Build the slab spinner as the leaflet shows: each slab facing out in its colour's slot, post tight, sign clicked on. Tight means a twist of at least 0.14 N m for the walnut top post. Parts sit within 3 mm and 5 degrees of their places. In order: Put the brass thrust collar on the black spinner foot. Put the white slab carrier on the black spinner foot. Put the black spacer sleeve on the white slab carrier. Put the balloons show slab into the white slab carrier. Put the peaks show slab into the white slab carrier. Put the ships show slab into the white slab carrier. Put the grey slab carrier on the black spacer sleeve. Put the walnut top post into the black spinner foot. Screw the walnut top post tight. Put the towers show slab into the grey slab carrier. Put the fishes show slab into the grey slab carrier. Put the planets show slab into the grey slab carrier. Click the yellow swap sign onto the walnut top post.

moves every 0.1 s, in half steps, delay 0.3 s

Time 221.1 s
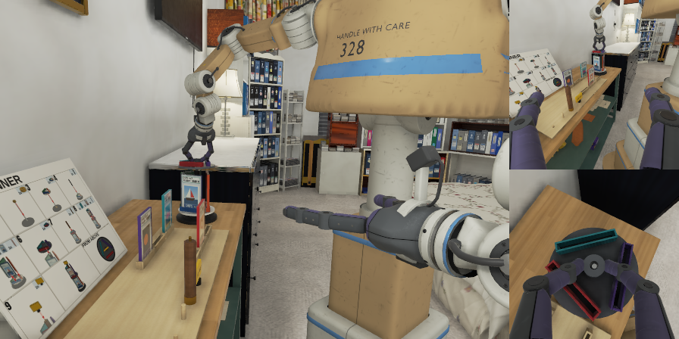C511 R449552568477582553591500541020t500481645i500518646e483450561 L531533369457507590590498543126t500575646i500426647e594483343

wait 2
R503500500t500514495i500480492
Rt500499500i500499500
Rt500498500i500502500
Rt500496500i500504500
Rt500495500i500506500
Rt500495500i500506500
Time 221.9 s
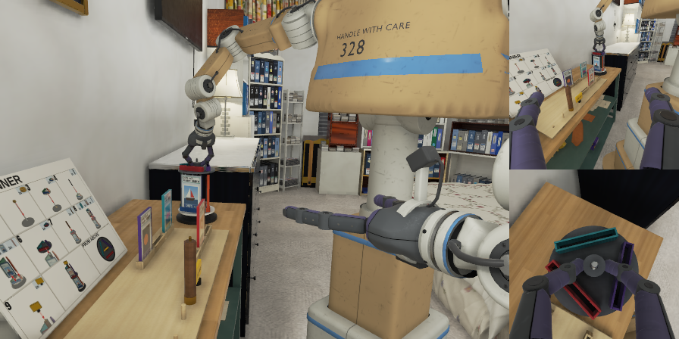C511 R449554568476582553591500541023t500480646i500519646e482452560 L531533369457507590590498543126t500575646i500426647e594483343

Rt500497500i500506500
Ri500506500
Ri500507501
hold
Ri500507502
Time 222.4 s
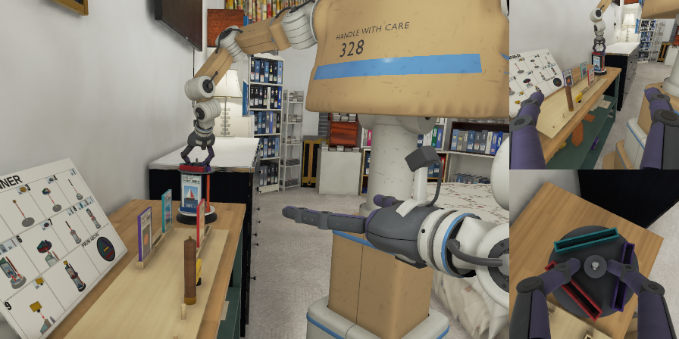C511 R449554568477582553591500541032t500474646i500523646e482452560 L531533369457507590590498543126t500575646i500426647e594483343

hold
Ri500507502
R503484498i500507502
R504456492497496500500
R497446465489482495500i500503501
R487458426479462488500i500497499
R477472396474448481500i500496499
R476478387475442479500i500496499
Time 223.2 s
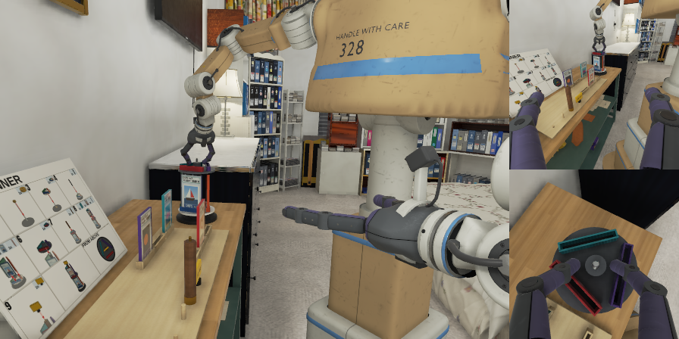C511 R449550567476582552591500542039t500474646i500529648e483450561 L531533369457507590590498543126t500575646i500426647e594483343

R480482382475442476500
R487486379477448475500
R499490378481454474500
R511494377485460476500
R523500378488468479500
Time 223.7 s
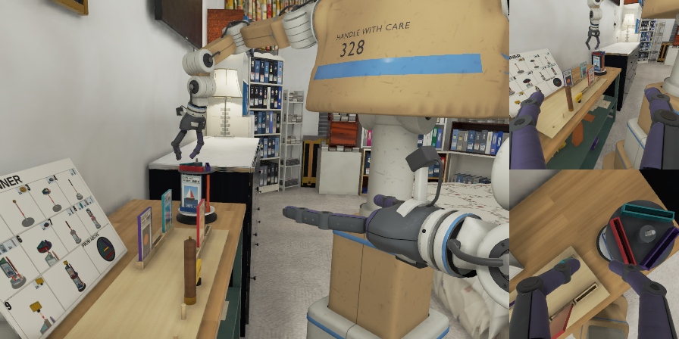C511 R444543540475594521563499578036t500474646i500526647e485446563 L531533369457507590590498543126t500575646i500426647e594483343

R533504384492476481500
R539508386494480485500e449530426
R544510385495482486500e451520417
R546510386495484486500e453512406
R549512386497486485500e456500396
